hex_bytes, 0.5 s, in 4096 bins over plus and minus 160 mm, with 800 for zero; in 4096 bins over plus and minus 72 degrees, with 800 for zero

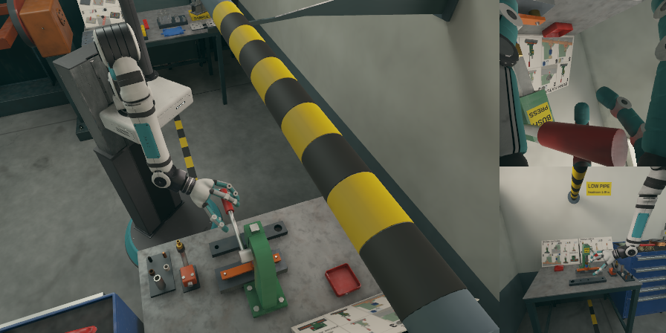R -82 867 625, 87 45 -18, 48 -85 23, 82, tips 0 -94 145, 92 -29 144, 14 19 146, -18 23 147, -91 -30 144. Base. Camera 1065, -2 73 68, 100 3 0

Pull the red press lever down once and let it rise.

7D18F57887FB80289B82E80080080080080080082983381B8047F47FA800800800800800800
